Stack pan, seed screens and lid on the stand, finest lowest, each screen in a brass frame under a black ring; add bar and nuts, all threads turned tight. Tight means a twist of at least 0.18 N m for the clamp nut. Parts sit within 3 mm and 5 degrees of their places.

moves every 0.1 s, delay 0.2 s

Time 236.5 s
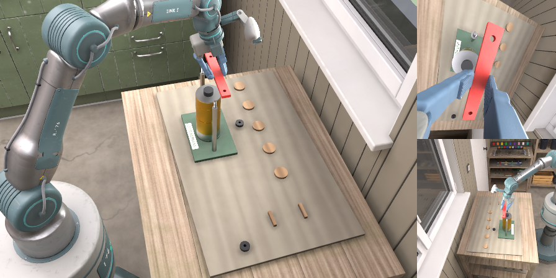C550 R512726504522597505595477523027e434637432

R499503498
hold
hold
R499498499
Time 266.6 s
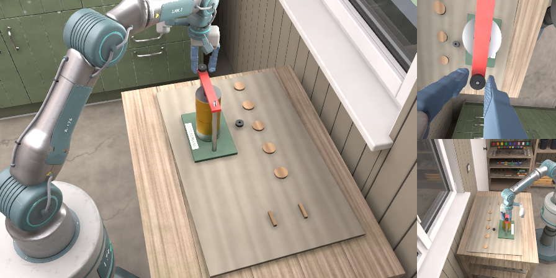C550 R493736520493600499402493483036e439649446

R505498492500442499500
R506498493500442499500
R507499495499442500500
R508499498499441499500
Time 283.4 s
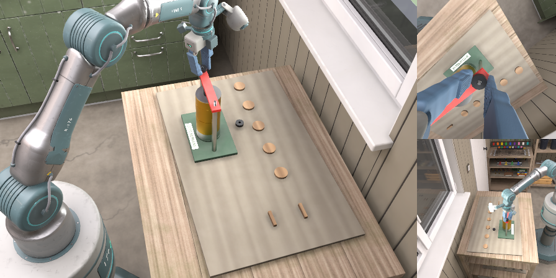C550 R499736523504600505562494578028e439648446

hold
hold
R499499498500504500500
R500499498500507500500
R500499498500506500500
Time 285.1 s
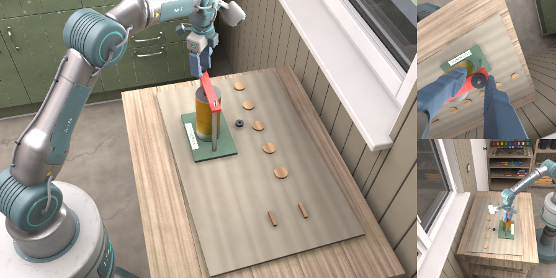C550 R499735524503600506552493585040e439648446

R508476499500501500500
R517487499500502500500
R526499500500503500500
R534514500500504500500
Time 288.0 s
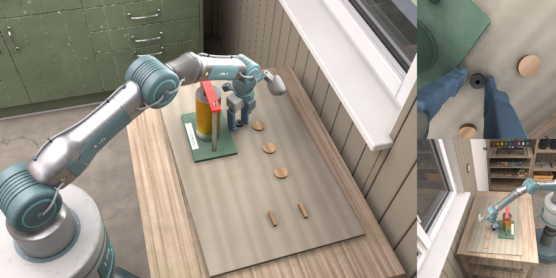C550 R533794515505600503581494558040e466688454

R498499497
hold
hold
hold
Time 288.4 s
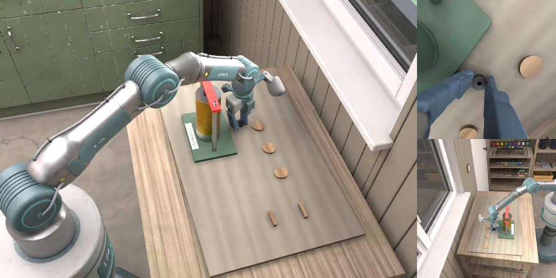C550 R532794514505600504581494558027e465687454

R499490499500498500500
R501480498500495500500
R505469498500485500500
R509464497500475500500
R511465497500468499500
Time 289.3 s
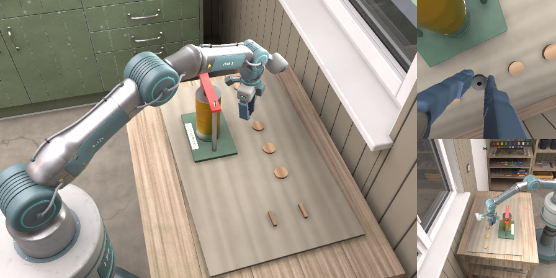C550 R538775513502600506535494593027e466682450

R497476491500464500500
R493476490500465500500
R491477489500465500500
R489478488500465500500
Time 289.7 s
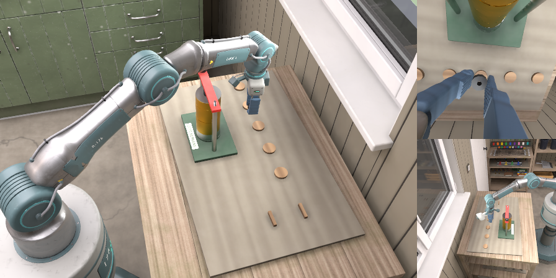C550 R537765510499600506484494599027e466677447

R488478488500465500500
R487477488500464500500
R486478488499464500500
R485478487499465500500
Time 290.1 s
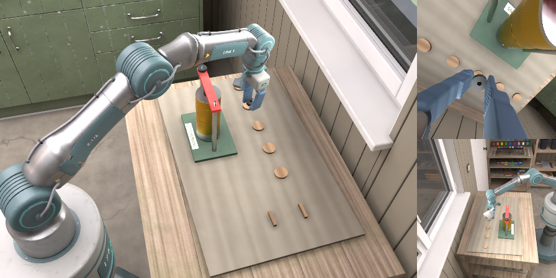C550 R533757506497600506438494578027e463668444

R485479487499465500500
R485478487500465500500
R485479487500464500500
R484479487500464500500
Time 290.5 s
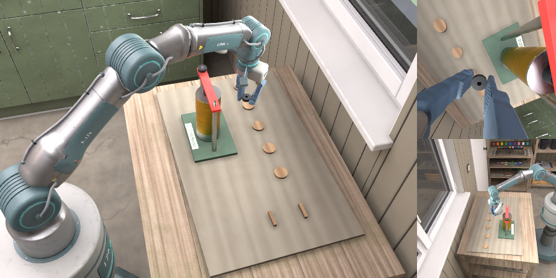C550 R528749502495600503410494543027e459662441

R484479487499465500500
R483479486499465500500
R484480486499465500500
R484480486499465500500
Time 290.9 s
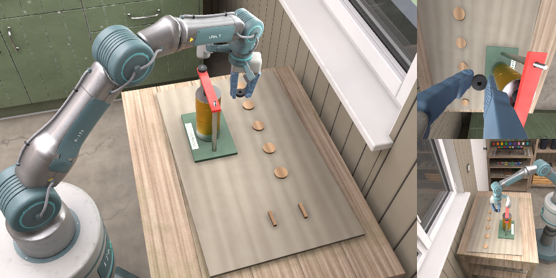C550 R522741497494600500400494493027e454654438

R484481486499465500500
R483482486499464500500
R483483485499464500500
R483484485500465500500
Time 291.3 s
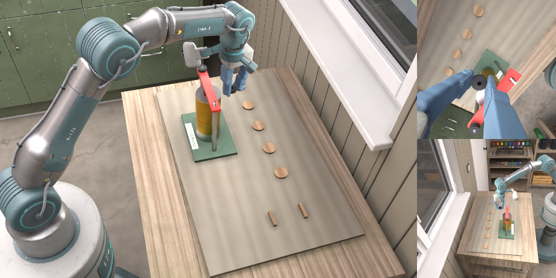C550 R516734491495600497417494445027e448646434

R483485485500465500500
R483487485499465500500
R484488484499465500500
R485491484499465500500
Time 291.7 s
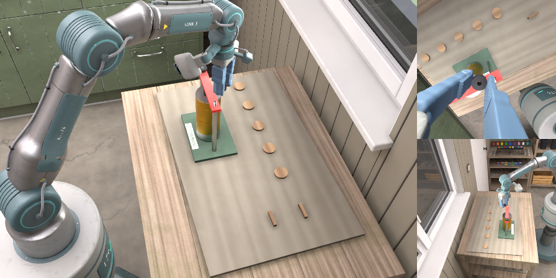C550 R509728485497600495455495411027e441639429

R486493484499465500500
R489498486499466500500
R493503488500469500500
R499507492500480500500
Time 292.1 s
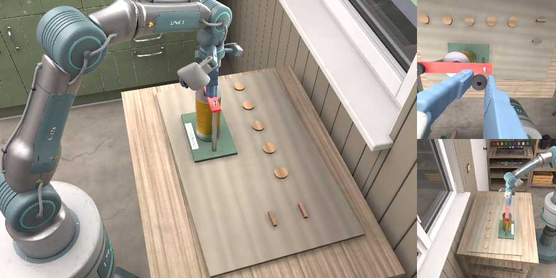C550 R503725480500600494504494400027e434633424

R503507497500492500500
R503506500
R502503500
R500500499500500499500
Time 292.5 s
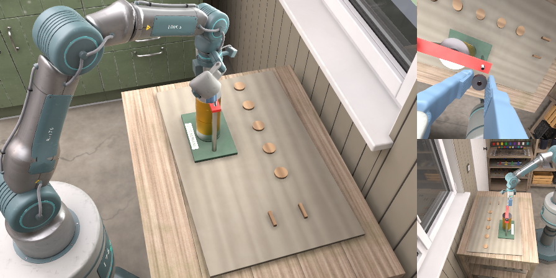C550 R504728477501600494528494404027e433632422

hold
hold
hold
R500499499
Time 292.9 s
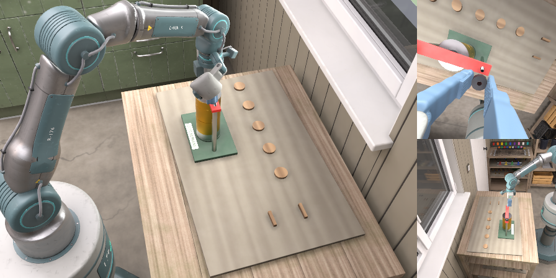C550 R504729477502600493528493404027e434632423

R502500499
R503502499500499500500
R503503500
R503503500
R504502500
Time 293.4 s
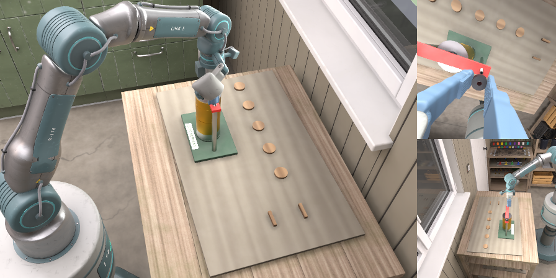C550 R505729478502600493529493405027e434633423

R504502499501500500500
R502502499
R501502499
R500503500
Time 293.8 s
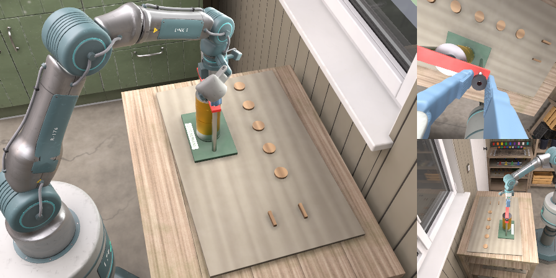C550 R507731478502600494529494405027e436634424

R500504499
R499505499
R499498499
hold
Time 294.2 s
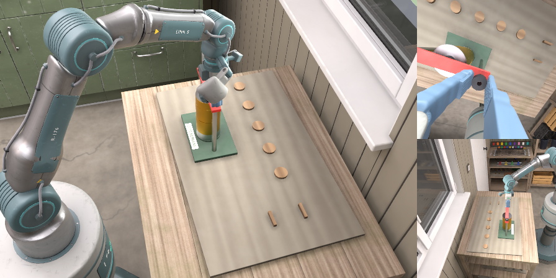C550 R508732478502600494529494405027e437634425

hold
hold
hold
hold
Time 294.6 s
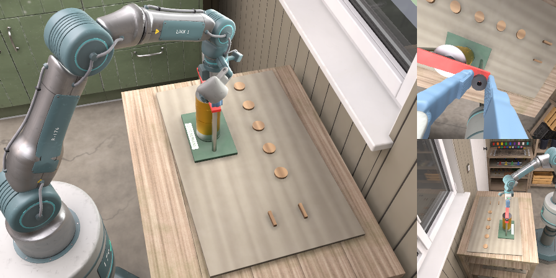C550 R508732478502600494529494405027e437634425

R499499498
R499501498
R499502499
R499503499
hold
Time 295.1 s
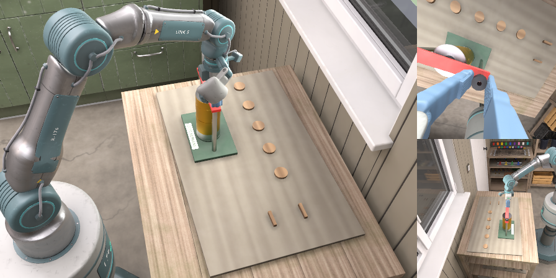C550 R508732478502600494529494405027e437634424

hold
R499502499
hold
R499502498
R498502499
hold
R499502500
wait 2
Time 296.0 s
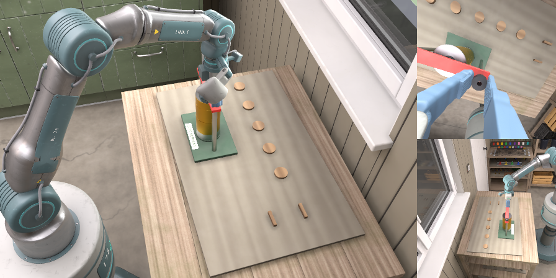C550 R508732478502600494529494405027e437634425

R499501498
hold
R499500498
R499502498
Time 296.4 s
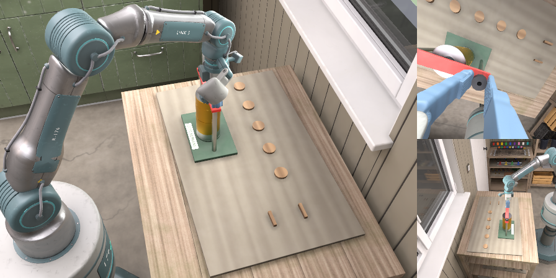C550 R508734478502600494529494405027e437635425

R499503499
R499502499
R498502499
R498502499
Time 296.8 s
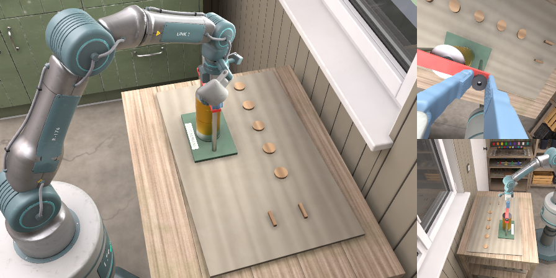C550 R508735478502600494529494405027e438635425

R499502498
R498502498
R499503498
R499504499
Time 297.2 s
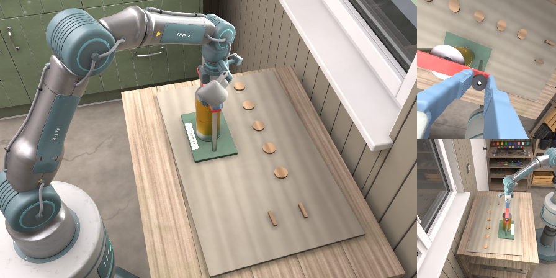C550 R508736478502600494529494404027e438635425

hold
R499503499
R499502499
R499502499500501501500
R499499499500500500500
hold
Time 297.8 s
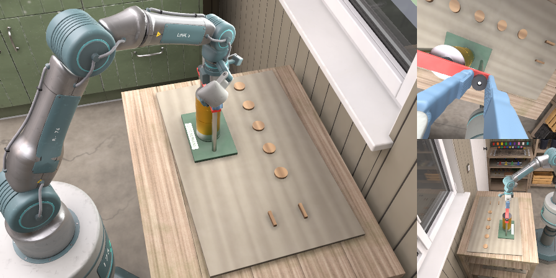C550 R508736478502600495529494404027e438635425

hold
hold
hold
R498499499500511499500
R496499498500524500500
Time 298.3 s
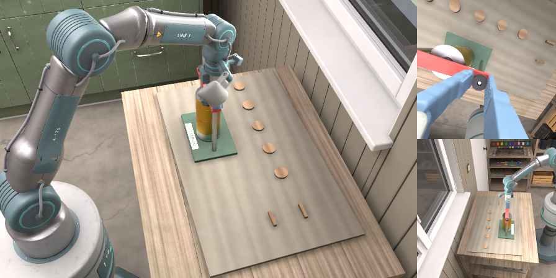C550 R508736478501600495529495404027e438635425

R494499499500540500500
R493499499500552500500
R492499501501558500500
R493499502501558500500
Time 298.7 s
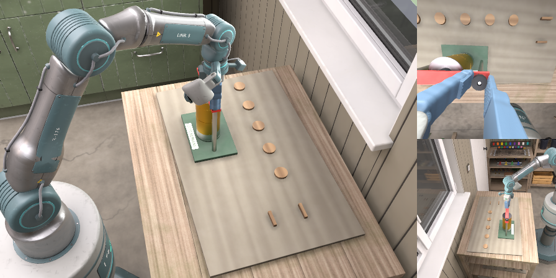C550 R506736478499600495477494403027e438635425

R494499503501558501500
R494499504501559501500
R496499505501559500500
R497499505501559500500
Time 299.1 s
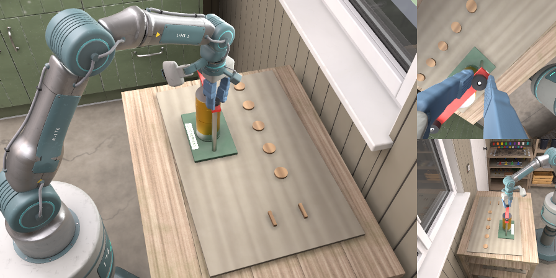C550 R504736480496600497412495453027e438635425

R498499506502559500500
R500499506502559500500
R501499505502559500500
R502499504501559500500
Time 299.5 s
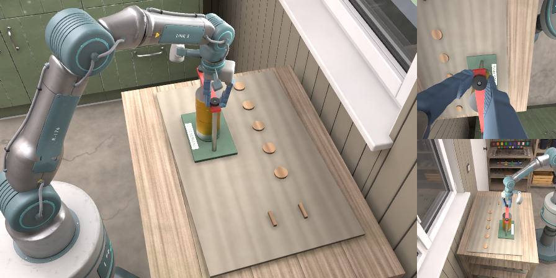C550 R503736482495600501403495525027e438635425

R503499503501559500500
R504499502501559500500
R505499501501558500500
R505499500502558500500
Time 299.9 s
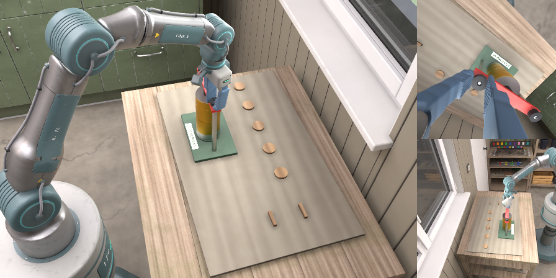C550 R505736485498600504455496589027e437635425

R505499498502559500500
R505499497501559500500
R505499495501559500500
R504499494501559499500
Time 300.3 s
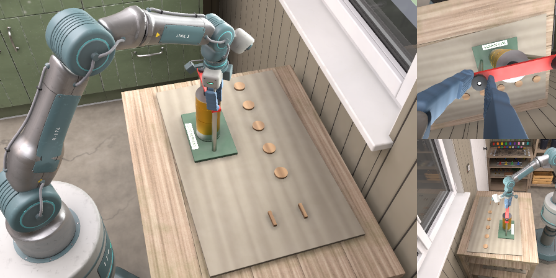C550 R508736485503600504547495588027e438635425

R503499493500559500500
R501499493500559500500
R500499492500559500500
R499499492500557500500
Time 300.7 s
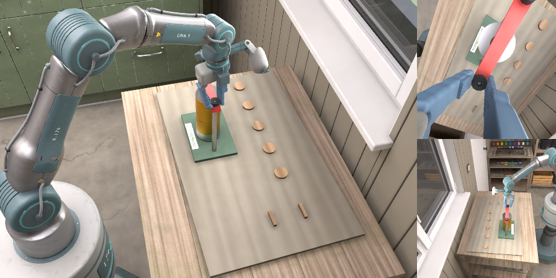C550 R510736483505600501594495533027e438635425

R498499494500546500500
R498499495500533500500
R498499497500518500500
hold
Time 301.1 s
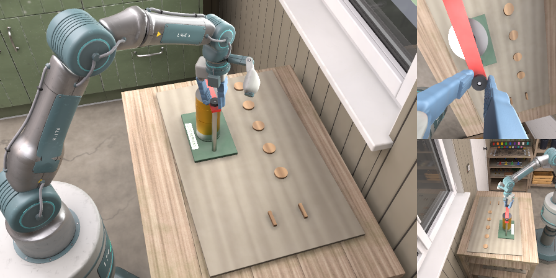C550 R510736480505600497590494457027e438635425

hold
hold
R499499498500500499510
R499499498500498498509
R501499499500488498500
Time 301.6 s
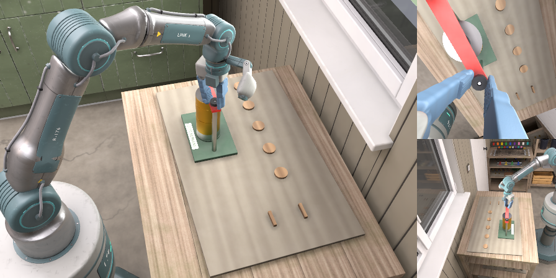C550 R510736480505600497587494452027e438635425

R502498501500476499500
R502498504500461500500
R501498506500449500500
R499498507500443499500
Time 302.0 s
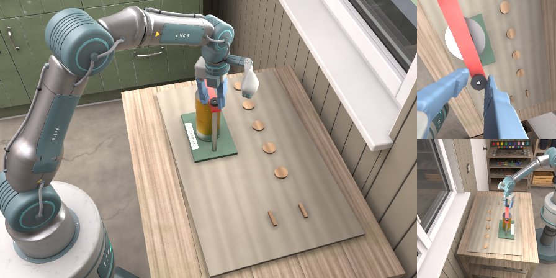C550 R510736480507600498594493467036e437635425

R496498507500441499500
R494498507500441499500
R494499506500441499500
R492499504500441499500
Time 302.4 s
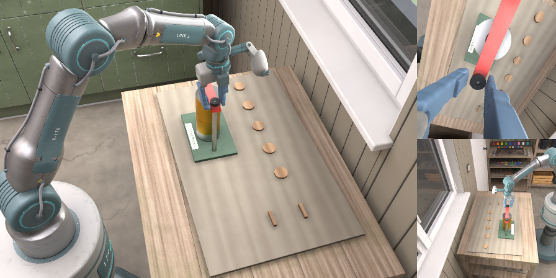C550 R510736484506600503585493553036e438635425

R491499503500442500500
R490498501500442500500
R490499499500441500500
R490498497500441500500
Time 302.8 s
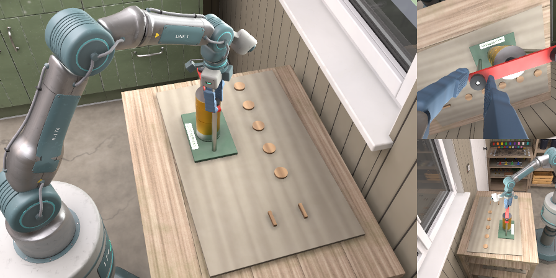C550 R508736486503600506527493596036e437635425

R491498495500442500500
R492499494500442500500
R493499492499441500500
R495499491499441500500
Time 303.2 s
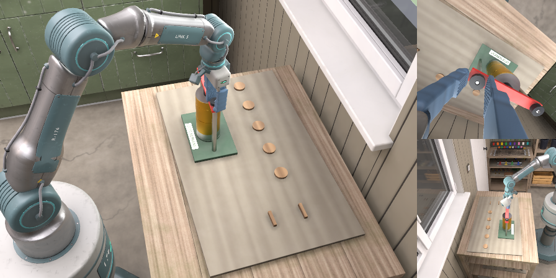C550 R504736485497600506446494584036e437635425

R496499490499441500500
R498499490499442500500
R500498490499442500500
R502498491499441500500
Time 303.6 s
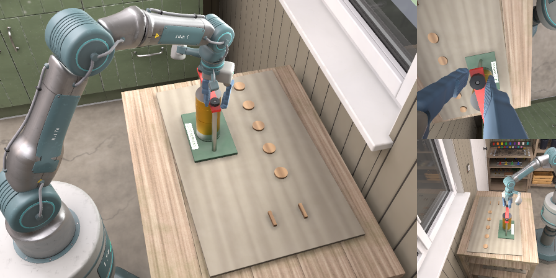C550 R502736482494600501401494514036e437635425

R503499491499441500500
R505499492499441500500
R506498494499442500500
R508498496499442499500
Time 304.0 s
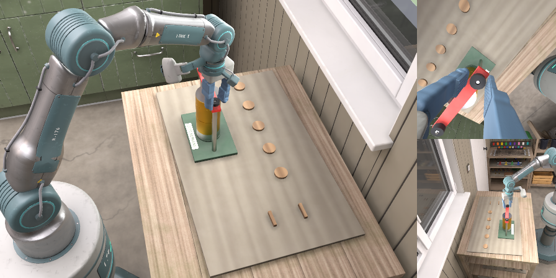C550 R503736479495600496424494435036e438635425

R507499497500444499500
R505499498500454499500
R504499499499467499478
R502499501499482499500
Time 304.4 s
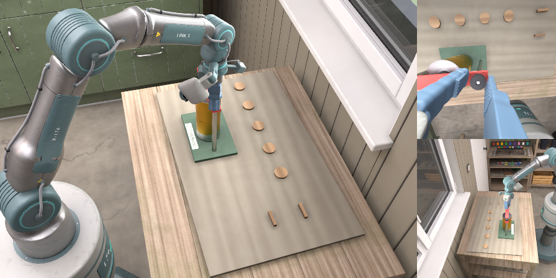C550 R507736477500600493506493400036e438635425

R499499502500494500500
hold
R498498499500502500500
R497498499500511500500
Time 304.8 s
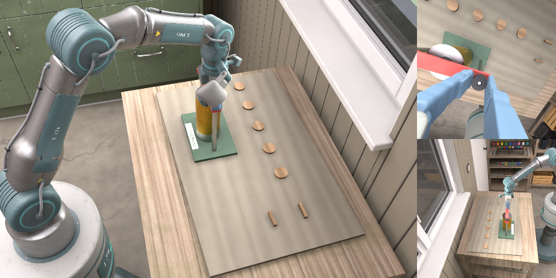C550 R508736478502600493529493404027e438635425

R496498499501524500500
R494498499501540500500
R493498500501551500500
R492498501500557501500
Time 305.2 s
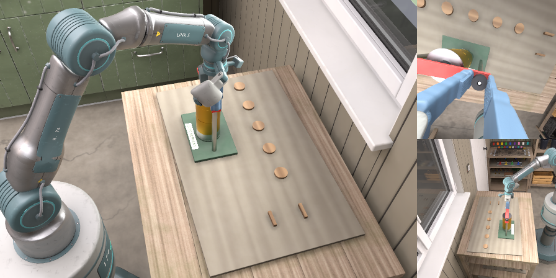C550 R507736478501600493512493401027e438635426

R493498503501559501500
R493498504501559501500
R495498505501558501500
R496498505501558500500
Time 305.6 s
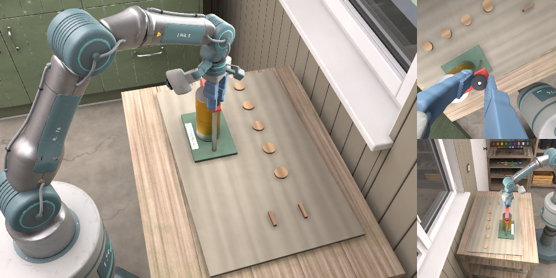C550 R504736479496600495430493429027e438636426

R497498506501559500500
R499498506501559500500
R500498506502559500500
R501498505502559500500
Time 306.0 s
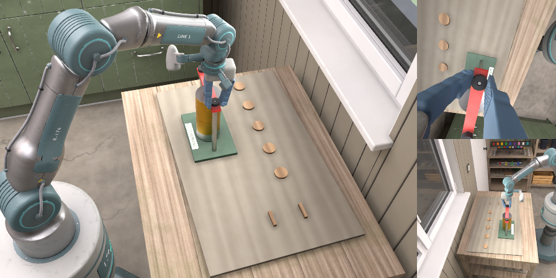C550 R503736482494600499400494494027e438636426

R503498504501559500500
R504498503501558501500
R504498502501558500500
R505498501501559500500
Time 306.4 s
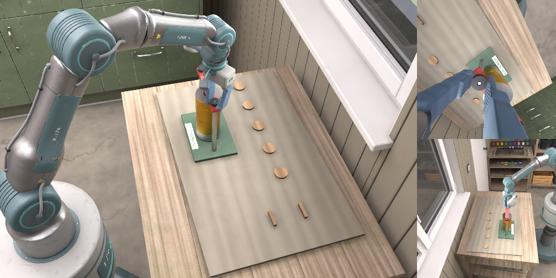C550 R504737484496600504430494571027e438635425

R505498499502559500500
R505498498502559500500
R505498496501559500500
R504498495501559500500
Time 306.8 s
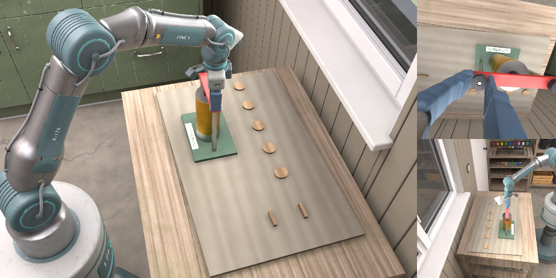C550 R507737485501600506517493598027e438635425

R503498494501559500500
R502498493500558500500
R501498493500558500500
R499498492500559500500
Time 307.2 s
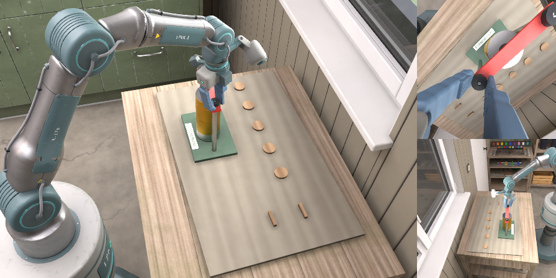C550 R510737484505600505580493560027e437635425

R498498492500557500500
R497498494500546500500
R497498496500533500500
R497498497500518500500
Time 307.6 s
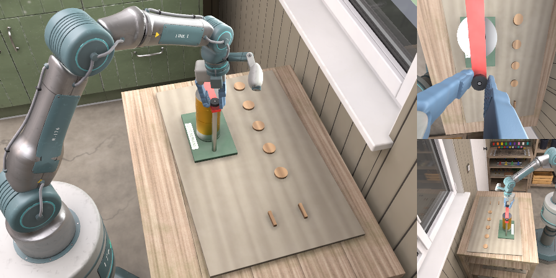C550 R510737481507600498596493473027e437635425

R498498499
hold
hold
R499498499500499500510
